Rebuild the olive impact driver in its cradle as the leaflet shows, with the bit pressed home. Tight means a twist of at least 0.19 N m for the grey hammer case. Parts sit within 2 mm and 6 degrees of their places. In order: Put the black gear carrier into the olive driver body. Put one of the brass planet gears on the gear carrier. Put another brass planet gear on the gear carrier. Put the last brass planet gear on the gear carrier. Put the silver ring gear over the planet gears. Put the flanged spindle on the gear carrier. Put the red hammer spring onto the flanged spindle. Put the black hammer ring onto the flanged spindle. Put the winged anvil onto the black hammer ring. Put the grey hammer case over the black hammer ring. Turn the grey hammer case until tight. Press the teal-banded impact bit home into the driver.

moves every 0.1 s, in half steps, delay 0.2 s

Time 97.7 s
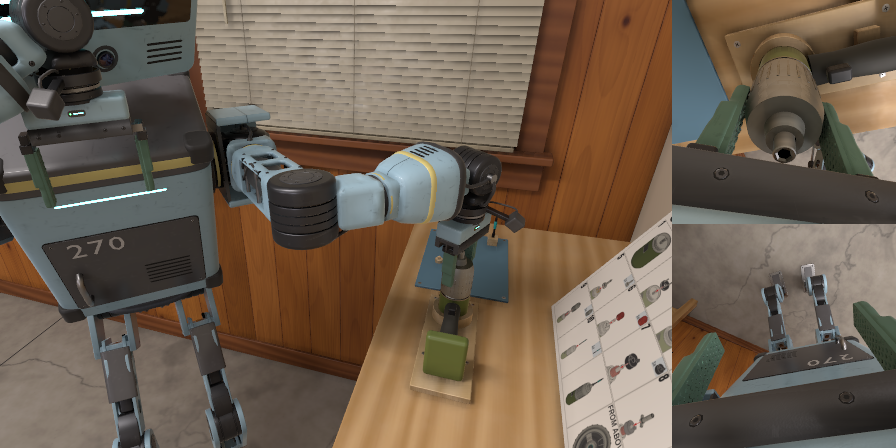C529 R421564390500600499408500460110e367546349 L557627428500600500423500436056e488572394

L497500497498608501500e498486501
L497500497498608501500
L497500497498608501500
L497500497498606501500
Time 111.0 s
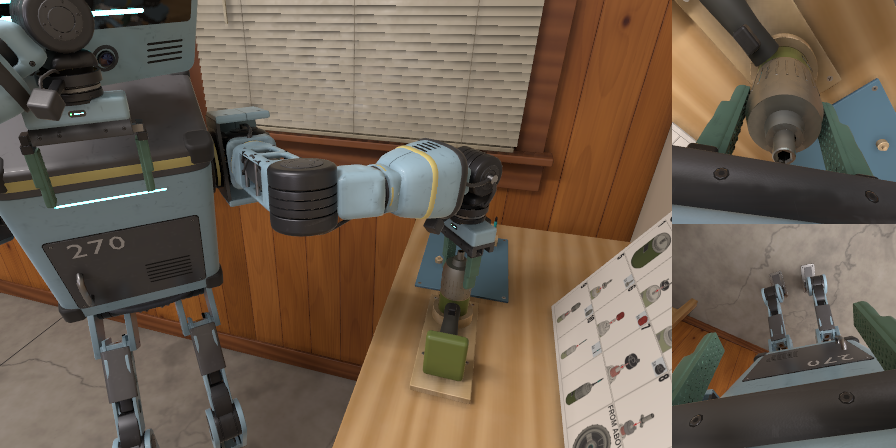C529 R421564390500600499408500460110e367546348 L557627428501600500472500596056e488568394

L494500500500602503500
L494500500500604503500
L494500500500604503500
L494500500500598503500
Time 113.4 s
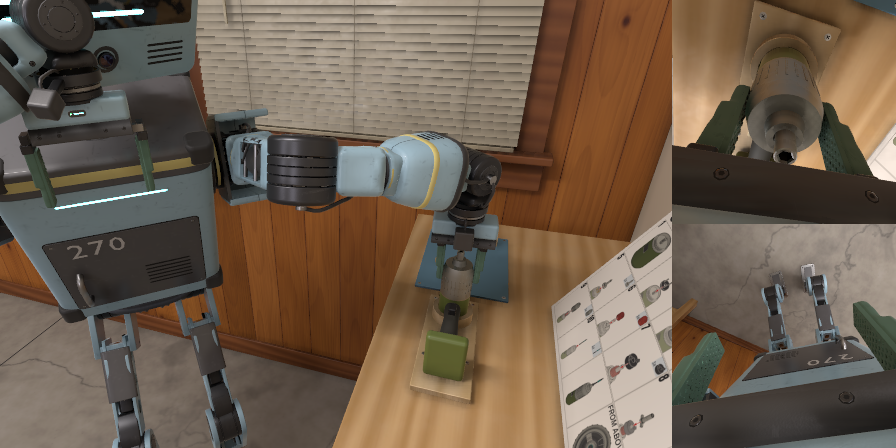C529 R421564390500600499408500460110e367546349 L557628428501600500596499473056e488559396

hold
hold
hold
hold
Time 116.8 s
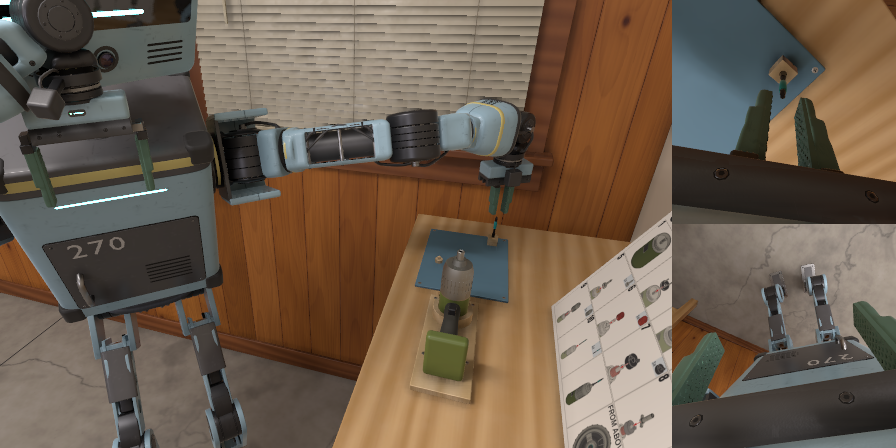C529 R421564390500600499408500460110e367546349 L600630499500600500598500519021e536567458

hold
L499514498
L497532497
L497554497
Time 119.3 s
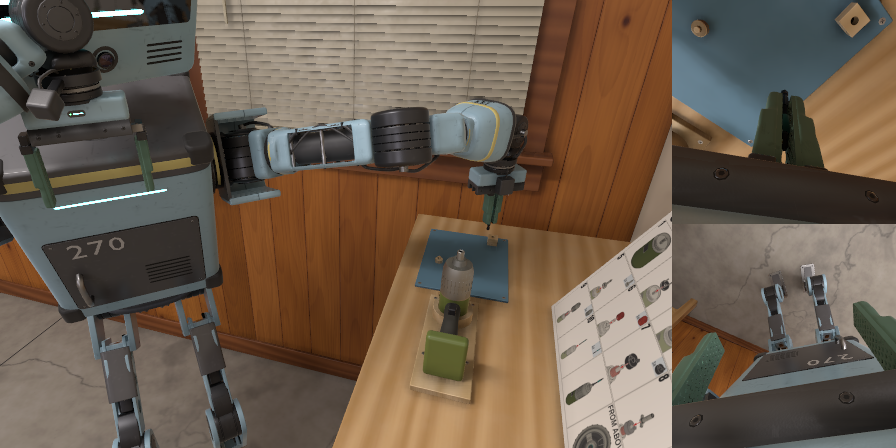C529 R421564390500600499408500460110e367546349 L586624477501600500598499520005e525559431

L438456398
L439456400
L439458400
L441458401
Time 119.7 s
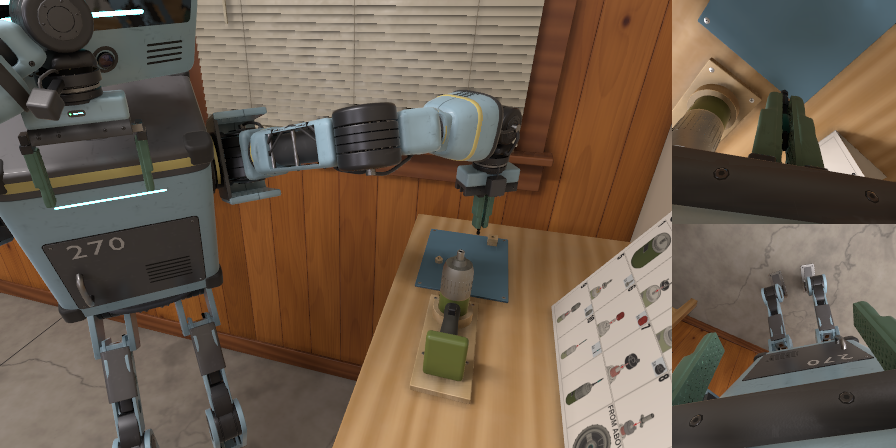C529 R421564390500600499408500460110e367546349 L573615455501600500598499520005e509553413

L447462412
L457470429
L473490455
L486506478
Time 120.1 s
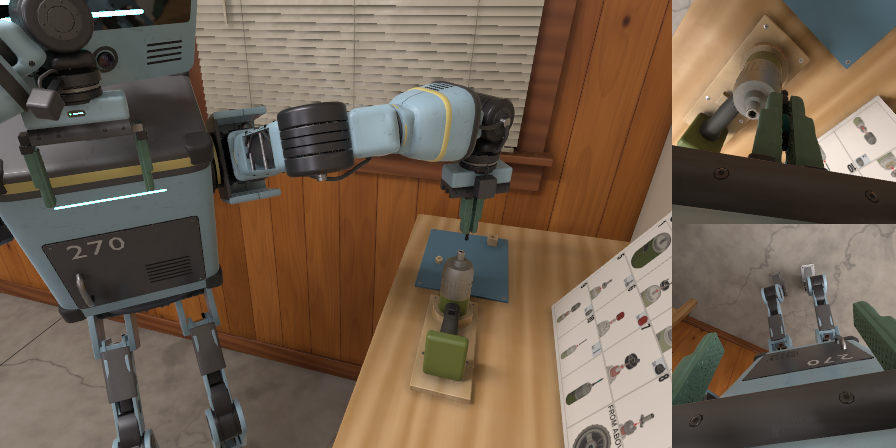C529 R421564390500600499408500460110e367546349 L561606434501600500598499520005e491550401

L496510493
L500506497
hold
L500500500
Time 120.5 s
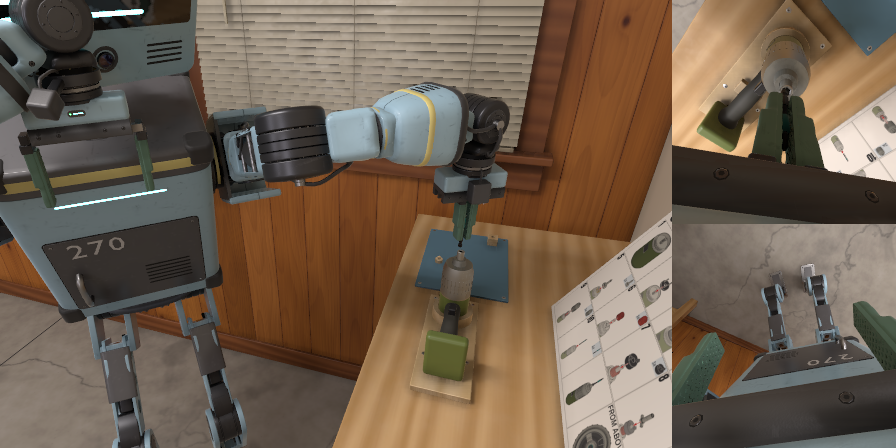C529 R421564390500600499408500460110e367546349 L557605428500600500598500520005e486550398

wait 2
L500502500
L502506499
L503508500
L503510500
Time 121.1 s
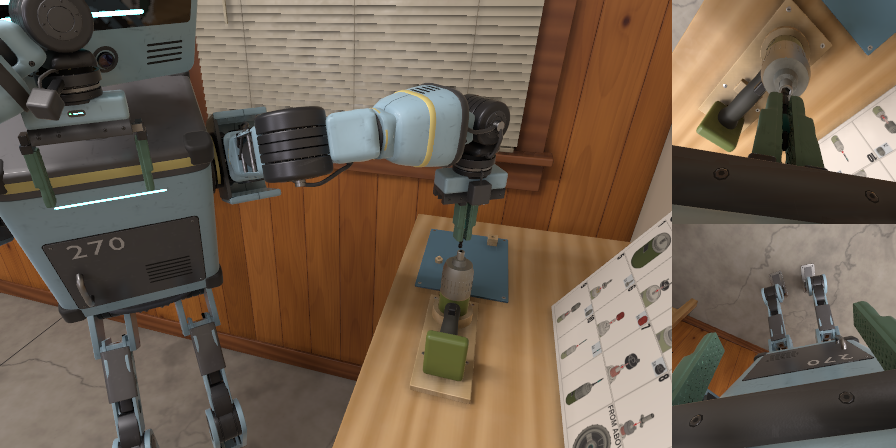C529 R421564390500600499408500460110e367546349 L557606428500600500598500520005e486551398

L500510500
L500512500
L500510500
L500510500
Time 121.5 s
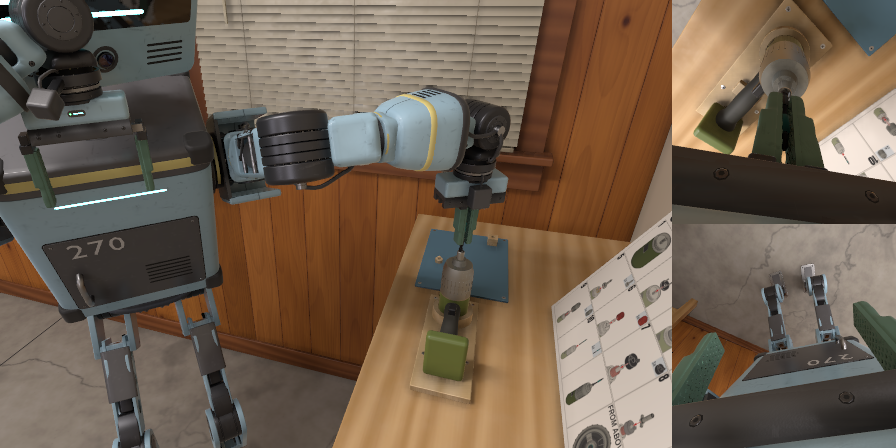C529 R421564390500600499408500460110e367546349 L557608428500600500598500520005e486552398

L500512500
L500514500
L500512500
L498514501
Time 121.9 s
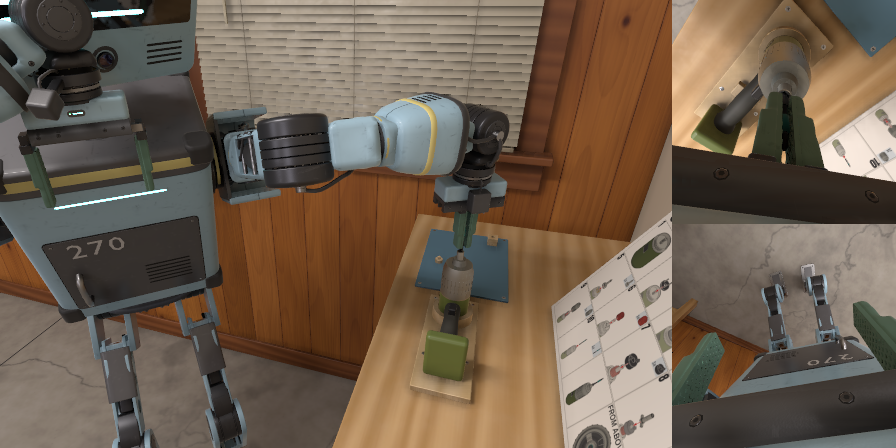C529 R421564390500600499408500460110e367546349 L557610428501600500598500520005e486553398

L498516501
L498516501
L498514501
hold
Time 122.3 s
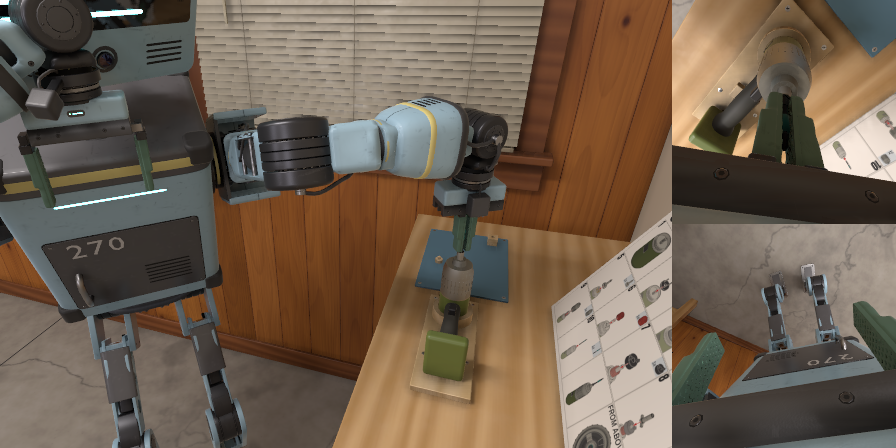C529 R421564390500600499408500460110e367546349 L557611428501600500598499520005e487553397

hold
L498510501
L498506501
L498502501
L498498501
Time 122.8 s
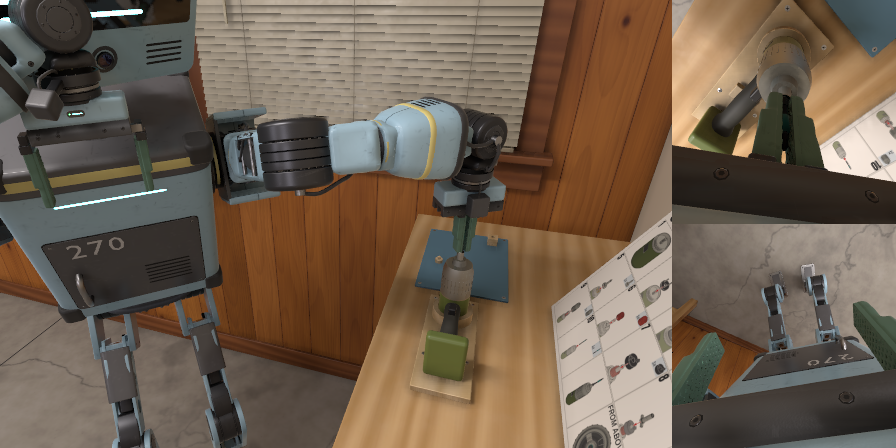C529 R421565390500600499408500460110e367546348 L557611428501600500598499520005e486554397

hold
hold
L498498501501500502515
hold
hold
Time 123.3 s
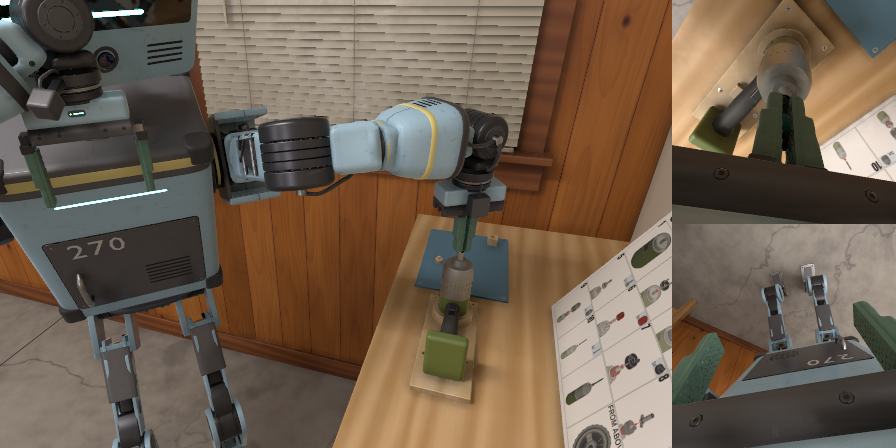C529 R421564390500600499408500460110e367546349 L557611428501600500598499520005e487553397

hold
L502494499500500500504
L500484500
L500462500500500500512
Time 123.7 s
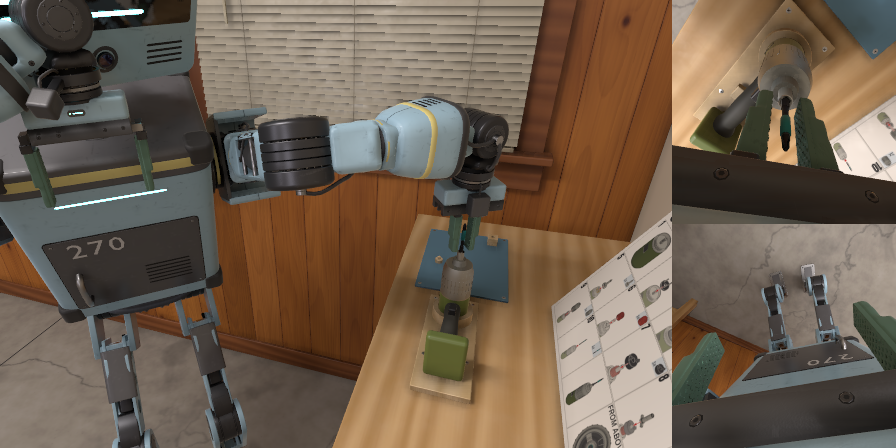C529 R421564390500600499408500460110e367546349 L557611428500600500598500520020e487553397

L500438500
L493416498500500500529
L478404495
L458414491500500500540
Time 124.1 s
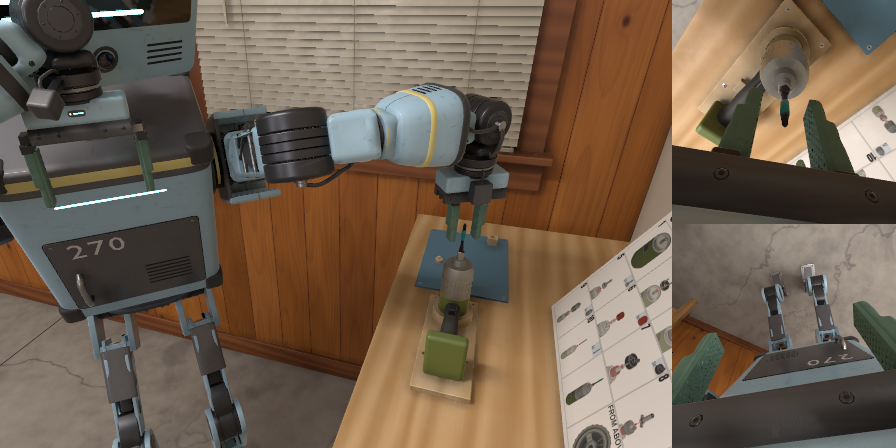C529 R421564390500600499408500460110e367546349 L557603428500600500598500520036e486550398

L440442488500500500534
L439470486500500500531
L455486490
L476494494
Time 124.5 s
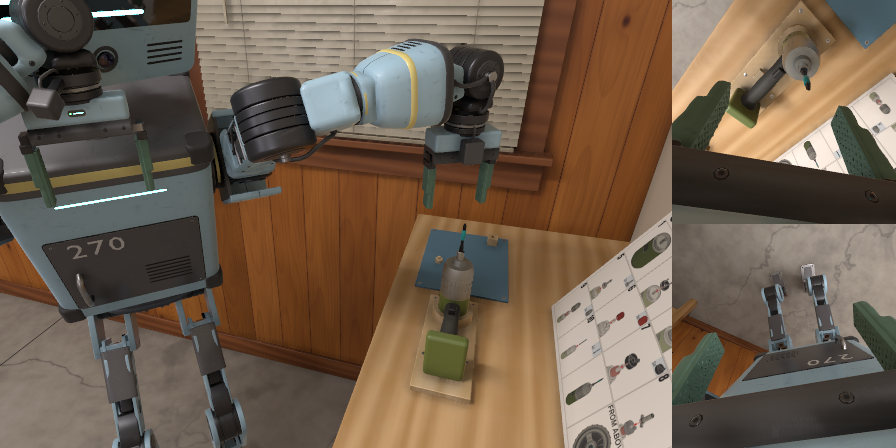C529 R421564390500600499408500460110e367546349 L549586426500600500598500520093e478542399

L492498499
hold
hold
hold
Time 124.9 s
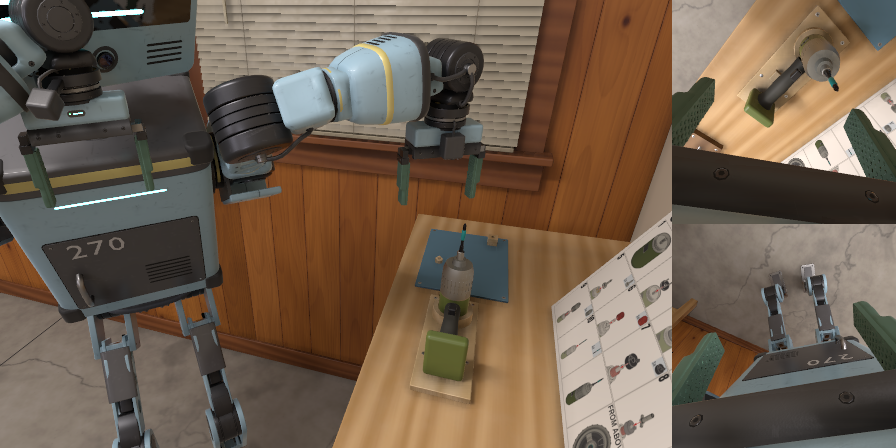C529 R421564390500600499408500460110e367546349 L542584425501600500598499520110e472542397

hold
hold
hold
hold
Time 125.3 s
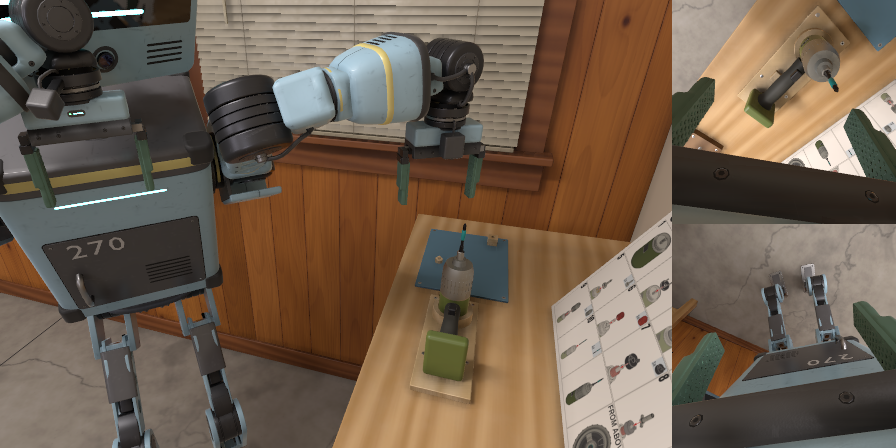C529 R421564390500600499408500460110e367546349 L542584425500600500598500520110e472542397

hold
hold
hold
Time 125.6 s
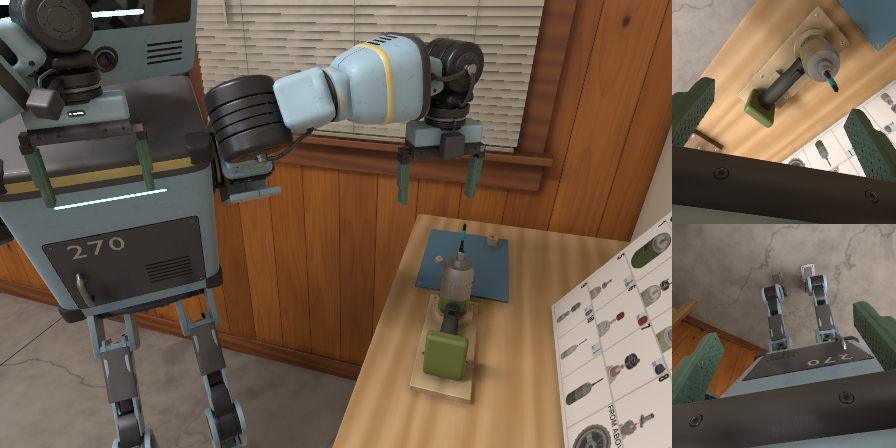C529 R421564390500600499408500460110e367546349 L542584425500600500598500520110e472542397

hold
hold
hold
hold
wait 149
done
